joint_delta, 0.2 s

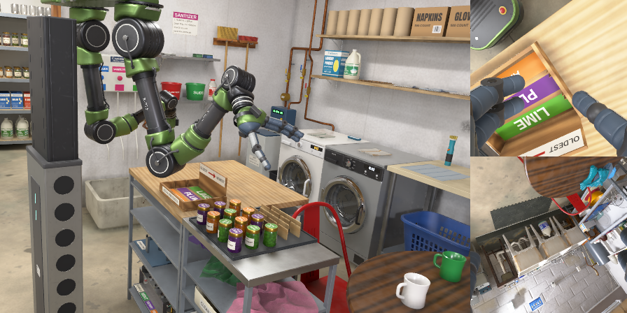R joints 59 12 135 -36 -111 -66, 287 -674 1305, 42 -70 -58, 89 19 42, 126, tips 0 -75 146, 12 74 147, -12 74 147. L joints 5 1 116 -23 -87 -145, 486 295 1073, -4 -4 -100, 71 70 -6, 44, tips 0 31 146, 12 -30 147, -12 -30 147. Torso joints 814. Base. Camera -470 -1427 1549, 60 76 -25, 79 -60 8

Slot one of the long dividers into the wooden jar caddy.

R501500500501500499500 L499500501499500500500t500500500i500500500m500500500 B504489452
